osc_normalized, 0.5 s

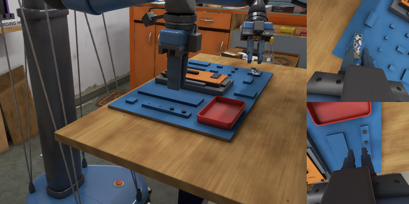R 510 -178 75, 0 0 -100, 0 -100 0, 18. L 601 223 54, 20 -55 -81, -94 -34 0, 21. Base. Camera 771 -738 296, -45 79 -40, 86 50 2

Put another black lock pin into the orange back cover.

[0.053, -0.128, -0.170, 0.000, 0.000, 0.000, 0.61, 0.000, 0.000, 0.000, 0.000, 0.000, 0.000, 0.56, 0.000, 0.000, 0.000]
